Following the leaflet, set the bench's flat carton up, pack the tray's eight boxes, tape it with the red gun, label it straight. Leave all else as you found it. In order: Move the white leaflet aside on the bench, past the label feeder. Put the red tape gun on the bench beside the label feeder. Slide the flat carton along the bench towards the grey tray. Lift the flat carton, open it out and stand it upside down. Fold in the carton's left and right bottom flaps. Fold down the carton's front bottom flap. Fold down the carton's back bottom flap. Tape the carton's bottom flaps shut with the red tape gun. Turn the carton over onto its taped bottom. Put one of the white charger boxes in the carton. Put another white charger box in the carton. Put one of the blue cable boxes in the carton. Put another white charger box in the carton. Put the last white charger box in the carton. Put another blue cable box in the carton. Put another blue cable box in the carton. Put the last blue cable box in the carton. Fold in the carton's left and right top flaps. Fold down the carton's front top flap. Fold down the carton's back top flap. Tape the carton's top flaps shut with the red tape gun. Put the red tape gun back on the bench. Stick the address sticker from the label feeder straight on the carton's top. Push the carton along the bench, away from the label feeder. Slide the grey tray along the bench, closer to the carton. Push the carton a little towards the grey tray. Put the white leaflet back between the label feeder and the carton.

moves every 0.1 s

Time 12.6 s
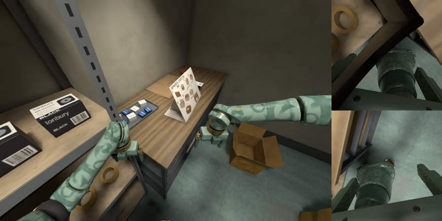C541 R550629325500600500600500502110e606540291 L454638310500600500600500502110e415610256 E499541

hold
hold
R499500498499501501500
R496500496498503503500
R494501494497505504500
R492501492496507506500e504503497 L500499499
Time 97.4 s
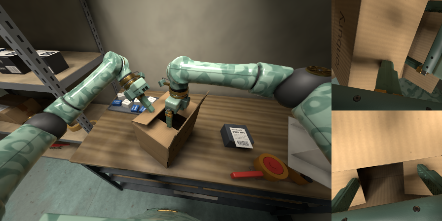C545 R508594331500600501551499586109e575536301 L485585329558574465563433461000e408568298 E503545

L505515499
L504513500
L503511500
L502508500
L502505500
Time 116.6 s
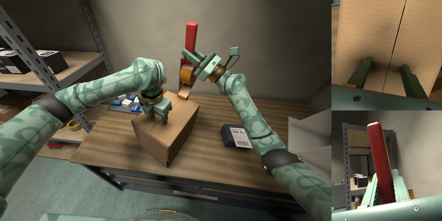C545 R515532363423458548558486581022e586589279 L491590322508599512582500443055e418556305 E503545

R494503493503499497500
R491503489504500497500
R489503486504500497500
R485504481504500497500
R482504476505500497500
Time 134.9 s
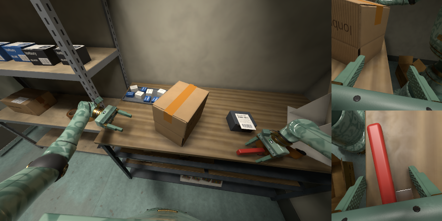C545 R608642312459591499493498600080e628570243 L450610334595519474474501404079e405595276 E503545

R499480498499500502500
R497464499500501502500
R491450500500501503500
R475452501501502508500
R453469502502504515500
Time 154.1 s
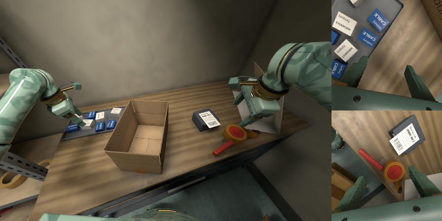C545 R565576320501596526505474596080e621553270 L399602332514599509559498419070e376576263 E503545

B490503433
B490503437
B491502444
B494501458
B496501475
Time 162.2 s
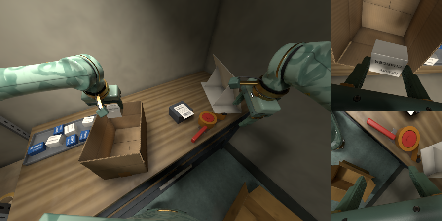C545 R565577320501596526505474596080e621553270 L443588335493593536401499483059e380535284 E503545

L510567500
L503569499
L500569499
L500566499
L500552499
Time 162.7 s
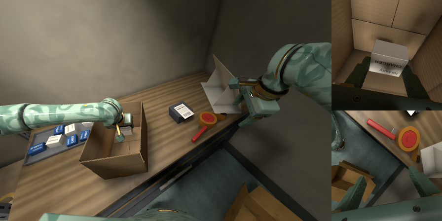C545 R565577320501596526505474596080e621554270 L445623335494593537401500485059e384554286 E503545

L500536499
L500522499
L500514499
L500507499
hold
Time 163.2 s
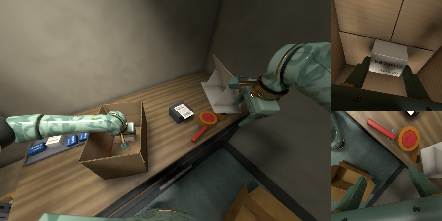C545 R565577320501596526505474596080e621554270 L446635335495593537401500485059e386560286 E503545

L499500500
hold
L500500500500500500516
hold
hold
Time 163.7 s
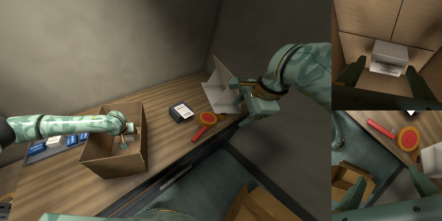C545 R565577320501596526505474596080e621554270 L445636335495593537401500485075e386560286 E503545

hold
L500498499
L500490499
L500478500
L500459500
L500444499
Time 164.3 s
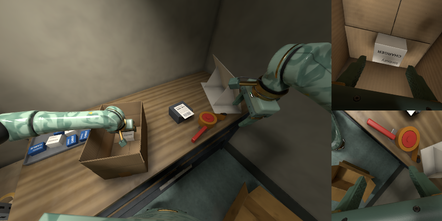C545 R565577320501596526505474596080e621554270 L445626335495593537401500485075e384556286 E503545

L500436499
L500434499
L498433500
L494434500499499500500e495462496
L481439501498498500500
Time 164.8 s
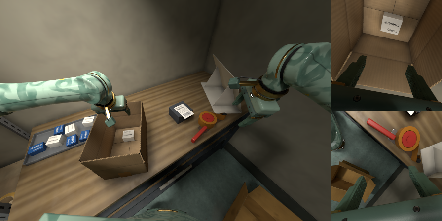C545 R565577320501596526505474596080e621554270 L444592335495593537401501485075e381538285 E503545

L466447502497496499500
L451464504496493498500
L440481505495491498500
L434495506494491498500
L433505506495491498500
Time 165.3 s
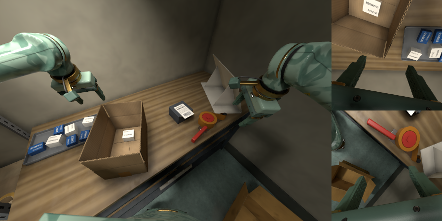C545 R565576320501596526505474596080e621553270 L418576337494595530404502473075e370533270 E503545

L435515505495490498500
L438522504495490498500
L440529505496491499500
L442535505496491499500
L445539504496491500500
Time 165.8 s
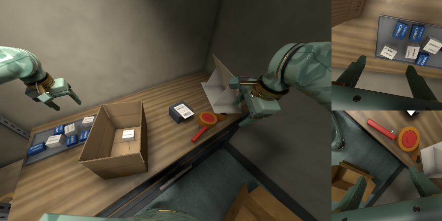C545 R565576320501596526505474596080e621553270 L386588340494598520410503457075e365539260 E503545

L447542504496491500500
L449543504497492500500
L452543505497492500500e504507508
L461536504498494500500
L472525503499496500500
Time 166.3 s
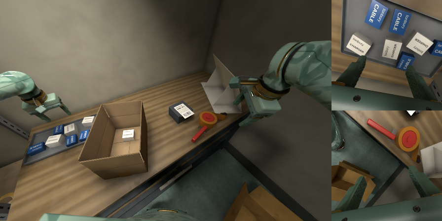C545 R565576319501596526505474596080e621553270 L360609342493599512417501445075e367543263 E503545

L486513501
L495504500500499501500
hold
hold
hold
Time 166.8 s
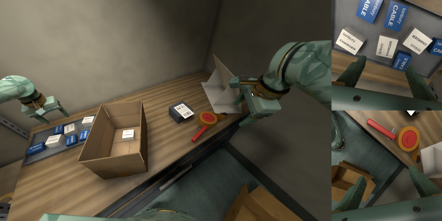C545 R565576320501596526505474596080e621553270 L356613342492599511418500443075e367544265 E503545

hold
L500513501500500500489
L500527502
L500538503500501500500
L499540503
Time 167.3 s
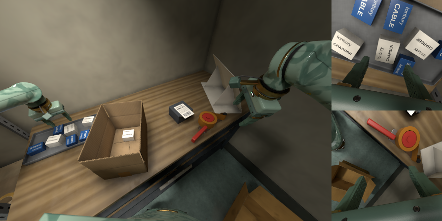C545 R565576320501596526505474596080e621553270 L356623343492599511418500443064e369547268 E503545

L499536503
L498528503
L498520502
L499514501
L500508500
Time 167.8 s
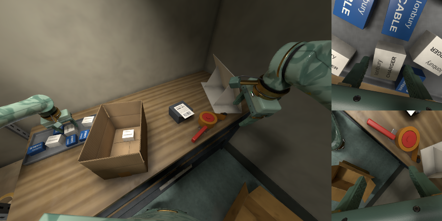C545 R565576320501596526505474596080e621553270 L356637344492599511417500444064e373554273 E503545

L500502500
hold
hold
L500500500501500500460
L500500500501500500460
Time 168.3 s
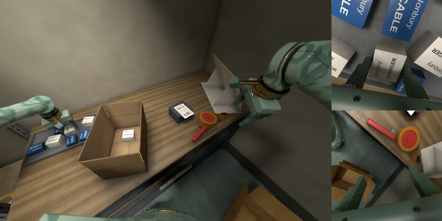C545 R565576320501596526505474596080e621553270 L356637344492599511417500444056e373554273 E503545

L500500500500500500460
L500500500500500500490
L500494500500500500490
L500484499500500499490
L501467498
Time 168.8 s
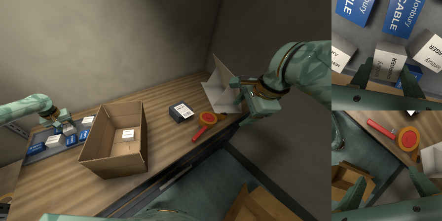C545 R565576319501597526505474596080e621553269 L356633344492599511417500444049e372553271 E503545

L504451494
L511443491500501500500e487474481
L523442488499503500500
L535445486499505500500
L544451485499506500500
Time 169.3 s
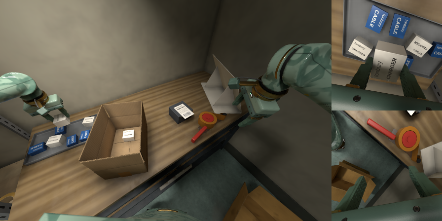C545 R565577320501597526505474596080e621554270 L367606339492599513415500448049e366543261 E503545

L549455485499507499500
L551458484499508499500
L553459484499509499500
L555461484499508500500
L558466484499508500500
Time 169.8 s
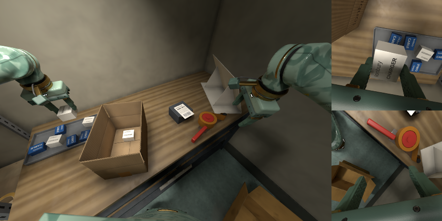C545 R565577320501596526505474596080e621554270 L394584331494599514408500460049e365538259 E503545

L561472483499509500500
L563478482499510499500e509486521
Re501500500 L565485481499510499500e513485524
L566494481499509499500e517487529
L566503481499509500500e521490533
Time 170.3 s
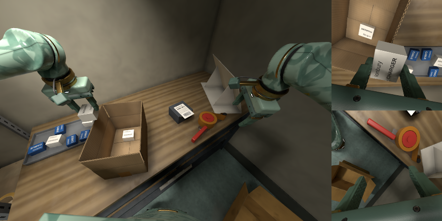C545 R565576320501596526505474596080e621553270 L427576322496599514403500476049e370531270 E503545

L561515483500508500500
L553533484500507500500
L539549488499505499500
L522560493500503499500
L509565497500502499500
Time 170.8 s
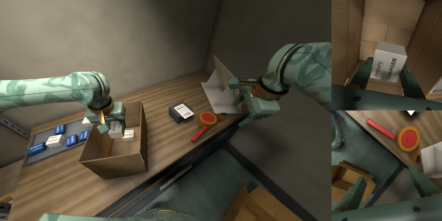C545 R565577320501596526505474596080e621553270 L448599316497599513401499485049e381537284 E503545

L503567498
L501567499
L501567499
L500558499
L499543499
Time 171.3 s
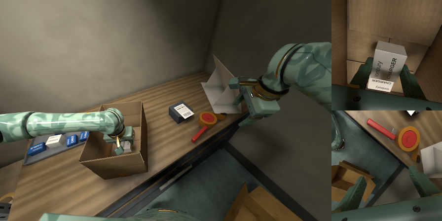C545 R565577320501596526505474596080e621553269 L448632316498599513401499486049e383557285 E503545

L500527499
L500517499
L500510499
hold
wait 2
L500500500
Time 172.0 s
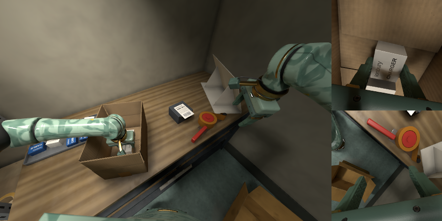C545 R565577320501596526505474596080e621553270 L448637316498599513401500486049e384561284 E503545

hold
hold
hold
L500499500
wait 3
L500500499500500500516
hold
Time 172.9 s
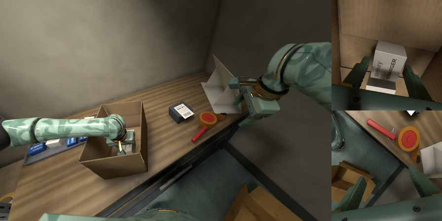C545 R565577320501596526505474596080e621553270 L448637316498599514401500486063e384561284 E503545

hold
hold
L500497500
L500490499
L500479499
L500460499
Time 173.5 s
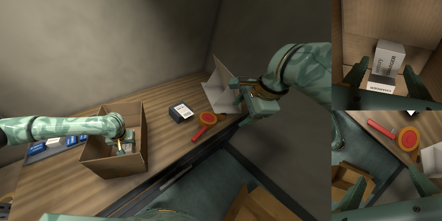C545 R565577320501596526505474596080e621553270 L448635316498599513401500486065e384559284 E503545

L501444499
L501435499500500500500
L500432500
L498431499499499500500
L494432499499496500500
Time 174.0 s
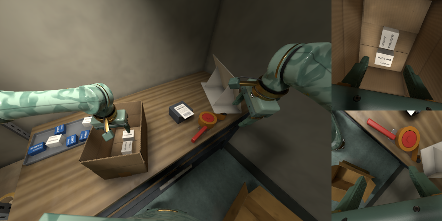C545 R565577320501596526505474596080e621553270 L448600316498599514401501485065e380541284 E503545

L482437500498490501500
L468446501497483501500
L453462502497476502500
L444480502496471502500
L440494503496468502500
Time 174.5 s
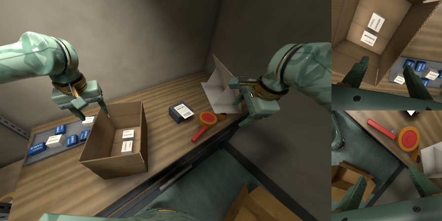C545 R565577320501596526505474596080e621553270 L433577317493599510409498459065e373529273 E503545

L439502503497467503500
L439508503498468504500
L439512503498468504500
L439518502498468505500
L439523502499468506500
